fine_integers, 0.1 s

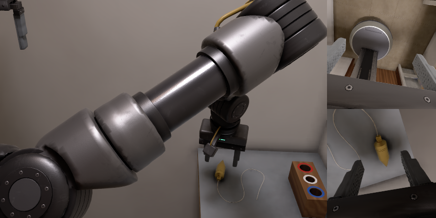R 498 -539 895, 26 -6 -97, 22 98 0, 61. L 456 -30 1212, 0 0 -100, 0 -100 0, 110. Camera -248 -421 1483, 86 4 -51, 5 -100 1
49781,-53865,89475,3173,28600,-397,6108,45622,-3046,121181,-31413,-22,18,11000

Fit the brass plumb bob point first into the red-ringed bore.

48681,-53646,87046,3170,28609,-398,3608,45616,-3067,121182,-31415,-22,15,11000
